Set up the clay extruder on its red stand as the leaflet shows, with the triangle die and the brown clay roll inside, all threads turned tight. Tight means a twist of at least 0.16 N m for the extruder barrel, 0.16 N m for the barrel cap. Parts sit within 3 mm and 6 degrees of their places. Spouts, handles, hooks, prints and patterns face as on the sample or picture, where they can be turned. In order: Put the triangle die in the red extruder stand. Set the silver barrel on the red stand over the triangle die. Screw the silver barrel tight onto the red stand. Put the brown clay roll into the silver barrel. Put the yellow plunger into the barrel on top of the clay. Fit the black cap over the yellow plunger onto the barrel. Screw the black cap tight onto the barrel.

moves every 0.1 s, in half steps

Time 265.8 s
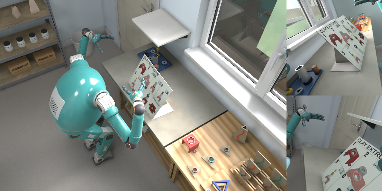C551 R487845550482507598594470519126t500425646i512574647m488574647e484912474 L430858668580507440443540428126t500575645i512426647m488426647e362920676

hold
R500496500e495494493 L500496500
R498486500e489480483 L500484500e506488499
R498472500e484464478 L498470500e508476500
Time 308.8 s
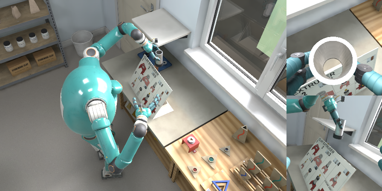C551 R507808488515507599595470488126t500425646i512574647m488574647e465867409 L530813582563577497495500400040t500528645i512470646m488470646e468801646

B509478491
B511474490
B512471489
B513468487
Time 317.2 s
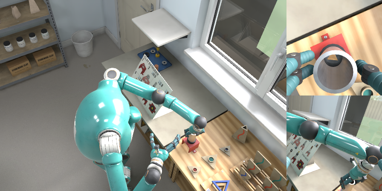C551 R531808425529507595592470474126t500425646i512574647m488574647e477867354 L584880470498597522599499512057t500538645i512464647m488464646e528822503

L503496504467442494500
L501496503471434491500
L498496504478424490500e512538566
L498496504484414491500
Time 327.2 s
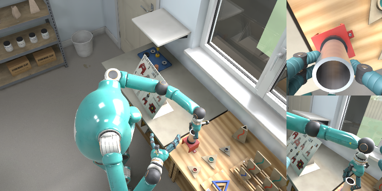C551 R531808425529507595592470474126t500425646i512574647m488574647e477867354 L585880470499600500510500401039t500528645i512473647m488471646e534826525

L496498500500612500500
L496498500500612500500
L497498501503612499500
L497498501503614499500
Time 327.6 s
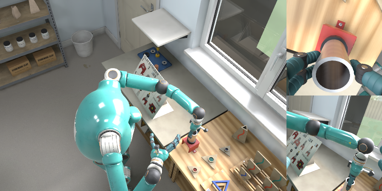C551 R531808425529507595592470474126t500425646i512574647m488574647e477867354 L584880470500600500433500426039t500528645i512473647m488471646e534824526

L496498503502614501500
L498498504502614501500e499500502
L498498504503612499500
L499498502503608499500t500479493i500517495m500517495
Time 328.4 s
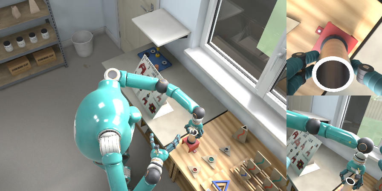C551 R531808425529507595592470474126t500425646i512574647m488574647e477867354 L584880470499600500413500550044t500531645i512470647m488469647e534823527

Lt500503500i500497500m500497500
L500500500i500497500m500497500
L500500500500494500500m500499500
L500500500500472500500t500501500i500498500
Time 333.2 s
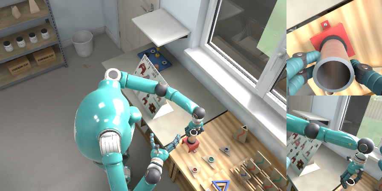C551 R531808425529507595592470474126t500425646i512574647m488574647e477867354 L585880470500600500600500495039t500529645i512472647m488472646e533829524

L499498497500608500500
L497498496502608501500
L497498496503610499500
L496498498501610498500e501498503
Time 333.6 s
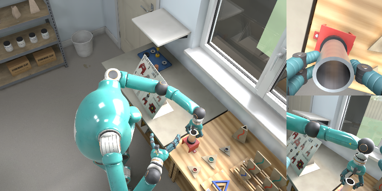C551 R531808425529507595592470474126t500425646i512574647m488574647e477867354 L585880470499600500573500431039t500528645i512472647m488472646e534827525

L496498498500610500500
L496498498502608501500
L496498498503610499500
L496498500502610501500
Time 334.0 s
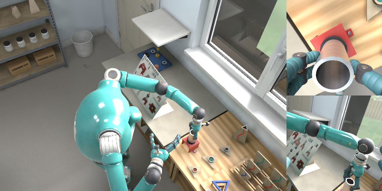C551 R531808425529507595592470474126t500425646i512574647m488574647e477867354 L585880470500600500489500401039t500528645i512472647m488472646e534826525

L496498500502604501500
L497498501500582500500
L497498501500558500500
L496498503500544500500
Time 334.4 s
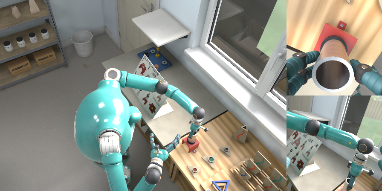C551 R531808425529507595592470474126t500425646i512574647m488574647e477867354 L584880470500600500438500422039t500528645i512472647m488472646e534824526

L497498501502542501500
L497498501502542501500
L498498504500542500500e501506503
L498498504500542500500
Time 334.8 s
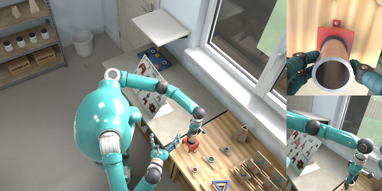C551 R531808425529507595592470474126t500425646i512574647m488574647e477867354 L584880470499600499416499446039t500528645i512472647m488472646e534825526

L499498502500542500500
L499498502501542498500
L499498502501542498500
L499498502502542501500
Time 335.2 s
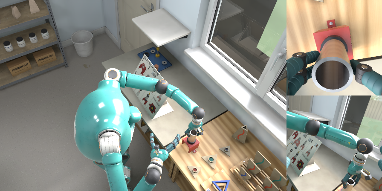C551 R531808425529507595592470474126t500425646i512574647m488574647e477867354 L584880470500600500404500471039t500528645i512472647m488472647e534824526

L499498502502540501500
L499498502500532500500
L499498502500522500500
L500500500500492500500
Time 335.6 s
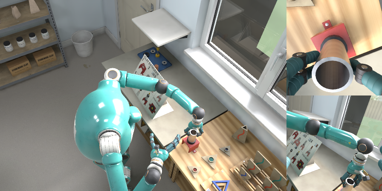C551 R531808425529507595592470474126t500425646i512574647m488574647e477867354 L584880470500600500400500493039t500528645i512472647m488472647e534824526

hold
hold
L499500502500500500500
hold
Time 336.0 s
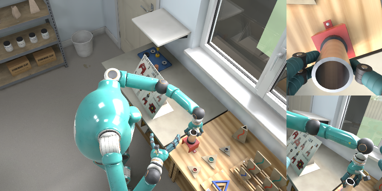C551 R531808425529507595592470474126t500425646i512574647m488574647e477867354 L584880470500600500401500487039t500528645i512472647m488471647e534824526

Lt500483495i500515496m500514496
Lt500497500i500503500m500503500
Lt500501500i500499500m500499500
Lt500503500i500498500m500498500
Lt500503500i500497500m500497500
L500500500t500505500i500495500m500495500
Li500495499m500496500
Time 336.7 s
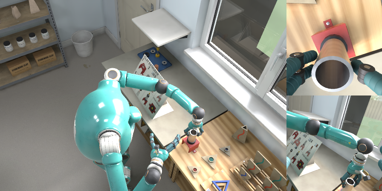C551 R531808425529507595592470474126t500425646i512574647m488574647e477867354 L584880470500600500401500487049t500533645i512467647m488467647e534824526

Li500497500
Lt500502500m500499500
L500492500
L500474500i500501500
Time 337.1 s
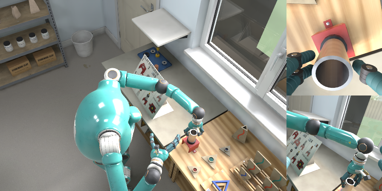C551 R531808425529507595592470474126t500425646i512574647m488574647e477867354 L584880470500600500401500487053t500535645i512465647m488465647e534824526

L500458500
L500452500
L501446512498492495500t500499500i500501500m500501500
L505434532493478483500t500491499i500507499m500507499
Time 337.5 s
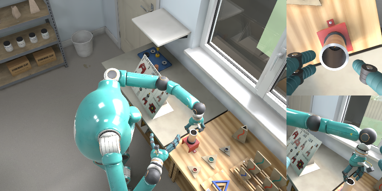C551 R531808425529507595592470474126t500425646i512574647m488574647e477867354 L584870471501600500401501484053t500536645i512465647m488465647e535818528

L509430555487464473500t500499500i500501500m500501500
L510434574482452465500t500490498i500508498m500508498
L512440586478442465500t500501500i500501500m500501500e487502620
L517448598476436469500e477510613
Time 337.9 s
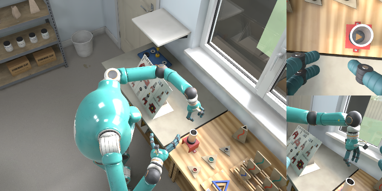C551 R531808425529507595592470474126t500425646i512574647m488574647e477867354 L588854488530595492419521445041t500529645i512471646m488471646e534816553

L521460607473430474500i500498501m500498501
L524472615470426479500t500502501
L523486617470426484500
L525496614469430486500
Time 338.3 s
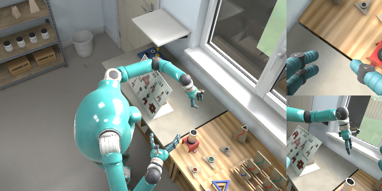C551 R531808425529507595592470474126t500425646i512574647m488574647e477867354 L594848513548588494464514408046t500532646i512469647m488470647e527819574

L522500598471440486500
L516498575477456488500
L511496547485472490500
L505498521492486493500
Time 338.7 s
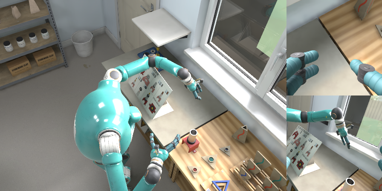C551 R531808425529507595592470474126t500425646i512574647m488574647e477867354 L597848528556583497493501400046t500532646i512469647m488469647e520822585

hold
hold
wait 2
B500501500
B498504502
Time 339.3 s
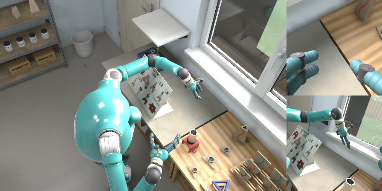C551 R531808425529507595592470474126t500425646i512574647m488574647e477867354 L598848528557582497494500400046t500532646i512469647m488469647e519823586

B496508504
B494513506
B492519507
L498500503 B490523509
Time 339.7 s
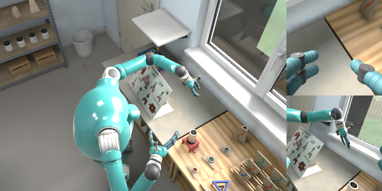C551 R529808430528507596592470475126t500425646i512574647m488574647e476867359 L595848534557582498495500400046t500532646i512469647m488469647e515823592

B489527511
B487530513
B486532514
B485534514
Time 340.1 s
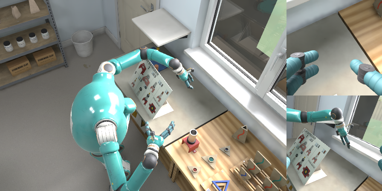C551 R524808447524507597593470479126t500425646i512574647m488574647e474867373 L585848553557582500499500400046t500532646i512469647m488469647e504823606

B484536515
B484537515
B484536515
B484535515
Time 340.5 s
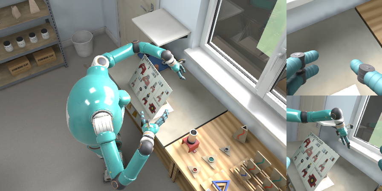C551 R517808466520507598594470483126t500425646i512574647m488574647e471867389 L573848575557582502504500400046t500532646i512469647m488469647e489823624

B485534515
B486532513
B487529512
B489525511
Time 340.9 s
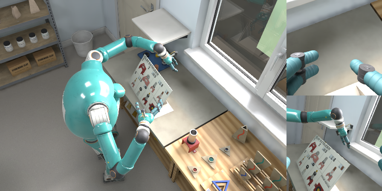C551 R511808480516507598594470487126t500425646i512574647m488574647e467867403 L563848591557582504507500400046t500532646i512469647m488469647e476823639

B491521509
B493517507
B494513505
B496508503
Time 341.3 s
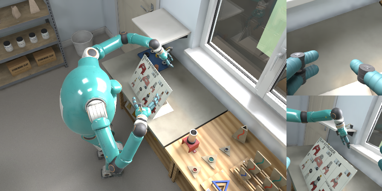C551 R506808491513507599595470489126t500425646i512574647m488574647e465867411 L555848603557582506510500401046t500532646i512469647m488469647e468823647

hold
hold
hold
hold
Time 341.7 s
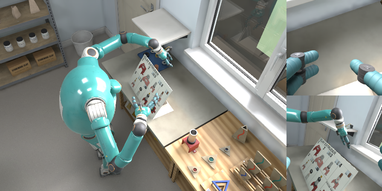C551 R506808491513507599595470489126t500425646i512574647m488574647e464867412 L554848603556582506510500401046t500532646i512469647m488469647e467823648

hold
L480496500502510507500
L460490496506520515500
L434472497508528519500
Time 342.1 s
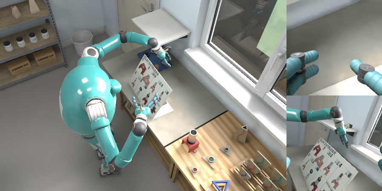C551 R505808491513507599595470489126t500425646i512574647m488574647e464867412 L551847603554584504505502400046t500532646i512469647m488469647e466821649

L410456501510532520500
L396444516513526515500
L393440533514514508500
L395448553514502501500
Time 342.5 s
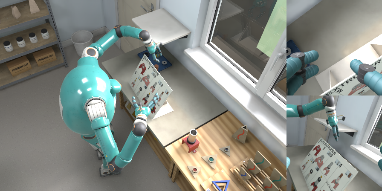C551 R505808491513507599595470489126t500425646i512574647m488574647e464867412 L529836607545589503484511402046t500532646i512469647m488469647e456813657

L402464571515494497500
L411490588518494496500
L421512598520496498500
L434536601522500502500
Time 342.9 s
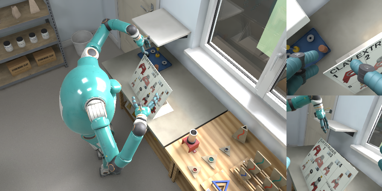C551 R505808491513507599595470489126t500425646i512574647m488574647e464867412 L509832625547587516488524404046t500532646i512469647m488469647e433807667

L448554599521504506500
L461564592518506506500
L472568585515506507500
L480580584514506508500
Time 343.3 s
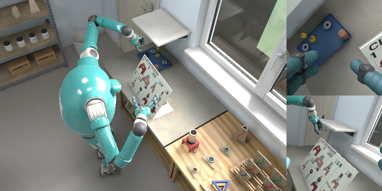C551 R505808491513507599595470489126t500425646i512574647m488574647e464867412 L500846646544586526483536408046t500532646i512469647m488469647e410801669

L488588584512506507500
L499596583
L515600575
L539600561493494492500
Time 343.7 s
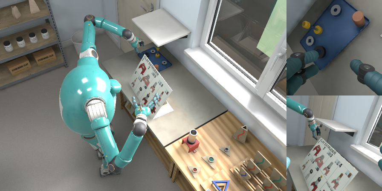C551 R505808491513507599595470489126t500425646i512574647m488574647e464867412 L500867663543586529479540411046t500532646i512469647m488469647e405802669

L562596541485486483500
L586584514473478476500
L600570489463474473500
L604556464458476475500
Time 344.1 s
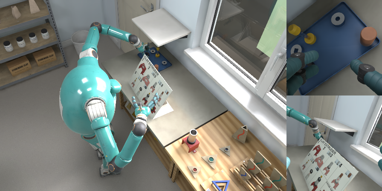C551 R505808491513507599595470489126t500425646i512574647m488574647e464867412 L517886668551584520498524403046t500532646i512469647m488469647e414821671

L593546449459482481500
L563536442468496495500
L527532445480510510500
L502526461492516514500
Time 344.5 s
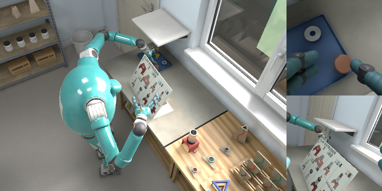C551 R505808491513507599595470489126t500425646i512574647m488574647e464867412 L530894657555584504504502400046t500532646i512469647m488469647e426834668

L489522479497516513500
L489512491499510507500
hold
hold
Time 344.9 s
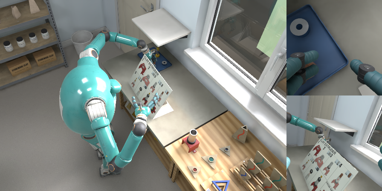C551 R505808491513507599595470489126t500425646i512574647m488574647e464867412 L528897653548588497495500400046t500532646i512469647m488469647e427835668

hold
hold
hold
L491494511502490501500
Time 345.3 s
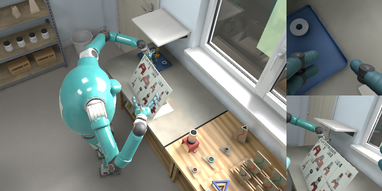C551 R505808491513507599595470489126t500425646i512574647m488574647e464867412 L528897653548587497495500400046t500532646i512469647m488469647e427835668

L482488524502476501500
L474484533502460501500
L470484538500450500500
L474492543500446500500
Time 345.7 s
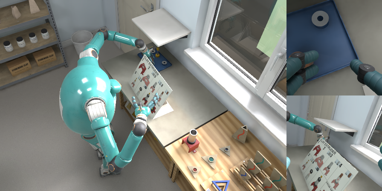C551 R505808491513507599595470489126t500425646i512574647m488574647e464867412 L523894660546588511522501402046t500532646i512469647m488469647e424832669

L480502542497448500500
L488506531498460499500
L493504522500472497500
L496502512500484500500
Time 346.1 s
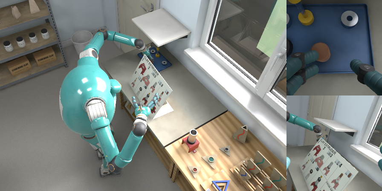C551 R505808491513507599595470489126t500425646i512574647m488574647e464867412 L520895667541588524550500414046t500532646i512469647m488469647e423833669

hold
L501500498500500500500
hold
L499502502
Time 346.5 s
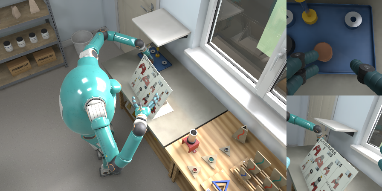C551 R505808491513507599595470489126t500425646i512574647m488574647e464867412 L520895668540588525553500415046t500532646i512469647m488469647e423833669

L498508519
L497518533
L503530532
L510540523t500497500i500503500m500503500
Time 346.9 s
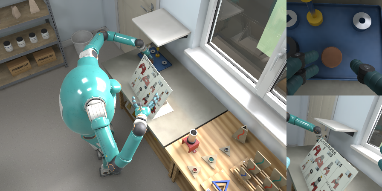C551 R505808491513507599595470489126t500425646i512574647m488574647e464867412 L520899673540588525553500415046t500532646i512469647m488469647e423834669

L512542514t500496499i500503499
L511536509t500497500i500503500
L506520505501500498500t500496499i500503499m500502499
Lt500500501i500501500m500501500
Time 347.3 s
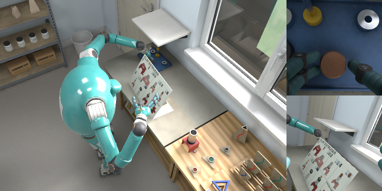C551 R505808491513507599595470489126t500425646i512574647m488574647e464867412 L522906675541588525552500415038t500528645i512473646m488473646e425838667

hold
Lt500497500i500503500m500503500
Lt500494499i500504500m500504500
Lt500494499m500505500
Lt500495500i500504500m500505500
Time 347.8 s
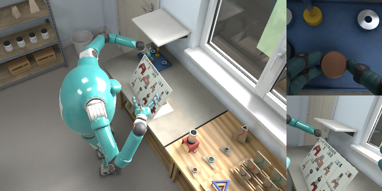C551 R505808491513507599595470489126t500425646i512574647m488574647e464867412 L522906675541588525553500415032t500525645i512475646m488475647e425838667

Lt500499500i500501500m500501500
Lt500495498i500503499m500503499
Lt500491497i500506498m500506498
Lt500490497i500507498m500507498
Lt500490497m500508498
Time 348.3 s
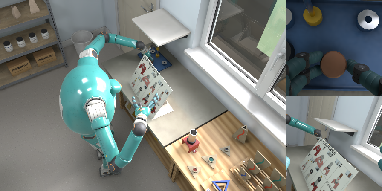C551 R505808491513507599595470489126t500425646i512574647m488574647e464867412 L522906675541588525553500415031t500524645i512476646m488476646e425838667

hold
hold
L494480495505508504500
L487456487511522509500
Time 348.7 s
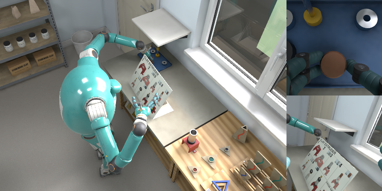C551 R505808491513507599595470489126t500425646i512574647m488574647e464867412 L521903675540588526549503413030t500523645i512476646m488476646e425837668

L474436472524546518500
L458428457535566527500
L448416447538576532500
L442408444537578534500
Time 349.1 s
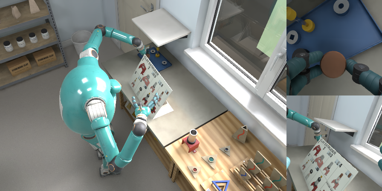C551 R505808491513507599595470489126t500425646i512574647m488574647e464867412 L512887665537589528498531405030t500523645i512476646m488476646e420824670

L445400447528570529500
L450394451518556522500
L457388454509540515500
L463386456501528508500
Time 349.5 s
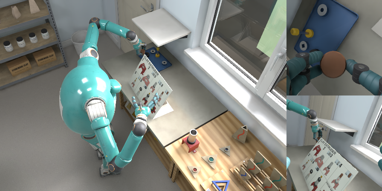C551 R505808491513507599595470489126t500425646i512574647m488574647e464867412 L501863655535590526459540418030t500524645i512476646m488476646e413808670

L472382458493516502500
L479378458484508498500
L492380455476498492500
L504384452470488487500
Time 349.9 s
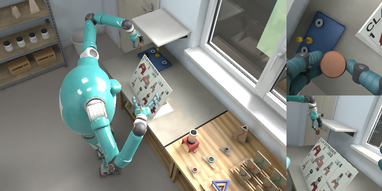C551 R505808491513507599595470489126t500425646i512574647m488574647e464867412 L498841647538591515456533416030t500523645i512476646m488476646e407797668

L520394439460474484500e526496500
L529408424452462483500e546504503
L531430405454456487500e573512501
L532456391459454494500e598516495
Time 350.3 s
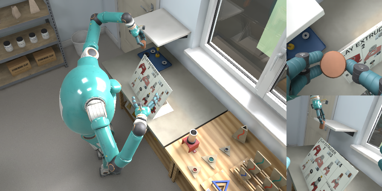C551 R505808491513507599595470489126t500425646i512574647m488574647e464867412 L504820627547588497486504401030t500523645i512476646m488476646e417798668

L538476383474464498500e619512484
L545492383488476499500
L551504390498486499500
L549504399504494498500
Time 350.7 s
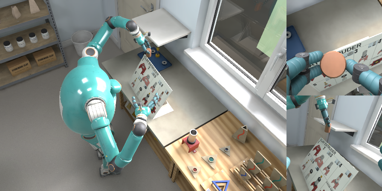C551 R505808491513507599595470489126t500425646i512574647m488574647e464867412 L512818605548588498502497400030t500523645i512476646m488476646e444799661

L536500421506498499500
L522494446
L510494475
L502498494500502500500
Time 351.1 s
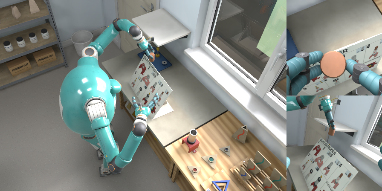C551 R505808491513507599595470489126t500425646i512574647m488574647e464867412 L518818593548588501503500400030t500523645i512476646m488476646e458798653

hold
hold
L500500500 B500499499
B502496494
B506490486
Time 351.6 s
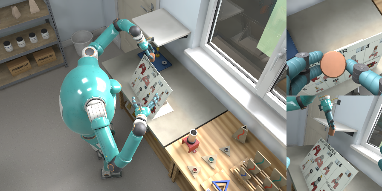C551 R505808490514507599595470489126t500425646i512574647m488574647e464867411 L518818592548588500501500400030t500523645i512476646m488476646e459798652

B510483475
B513476466
B515471459
B516468454
